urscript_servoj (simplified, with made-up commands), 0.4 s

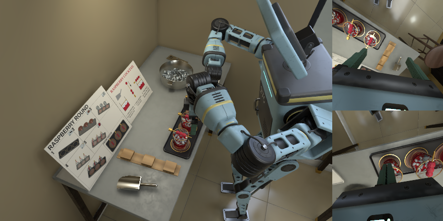R joints 108 40 -107 128 83 -78 107, 344 -149 982, 5 -2 -100, 32 95 0, 2. L joints 124 39 -92 102 109 -97 63, 439 177 1188, 0 0 -100, 1 100 0, 110. Torso joints 498. Base. Camera 514 847 1970, 4 -68 -74, -100 -7 1
right: servoj([1.8875, 0.6933, -1.8624, 2.2353, 1.4418, -1.3630, 1.8713])
right: rq_move(251)
left: servoj([2.1707, 0.6773, -1.6112, 1.7749, 1.9052, -1.7014, 1.1080])
left: rq_move(1)
set_torso([0.498])
set_base([0.000, 0.000, 0.0000])

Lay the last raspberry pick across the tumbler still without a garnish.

right: servoj([1.8495, 0.6928, -1.8852, 2.2285, 1.3884, -1.3435, 1.8776])
right: rq_move(255)
set_base([0.000, 0.000, 0.0002])
